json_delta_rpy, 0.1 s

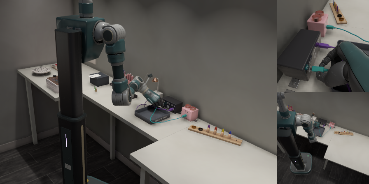R 449 -295 38, 54 -25 -80, -41 -91 1, 1, tips 15 36 124, 16 60 126, 7 44 64, -10 42 57, -22 41 52. Base. Camera -1116 -942 823, 82 43 -38, 48 -88 4

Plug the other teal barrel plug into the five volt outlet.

{"arm": {"position": {"x": 0.7, "y": 0.7, "z": 0.5}, "grip": 0.00}}
